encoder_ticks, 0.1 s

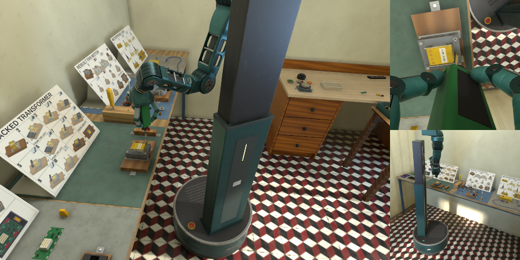R joints -105 15 104 -41 -106 -113, 47 386 1011, -1 2 -100, -92 -38 0, 38, tips 0 -22 152, 26 15 151, -26 15 151. Torso joints 835. Base. Camera -741 539 1573, 71 -36 -61, -42 -91 4
852,2215,3231,1578,836,757,38,0,-22,152,26,15,151,-26,15,151,835,0,0,2048

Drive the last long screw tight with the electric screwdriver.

878,2191,3257,1580,839,750,23,0,-3,143,-7,-8,128,8,-6,128,835,0,0,2048
